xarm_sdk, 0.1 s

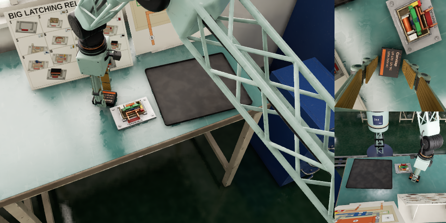R 929 304 38, 0 0 -100, -86 51 0, 72. Camera 134 393 975, 54 -24 -81, -38 -92 2
arm.set_servo_cartesian([928.6, 304.0, 37.7, -179.9, -0.2, -120.6])
arm.set_gripper_position(350)

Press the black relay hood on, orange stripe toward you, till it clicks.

arm.set_servo_cartesian([928.8, 304.0, 37.9, -179.9, -0.2, -120.6])
arm.set_gripper_position(234)
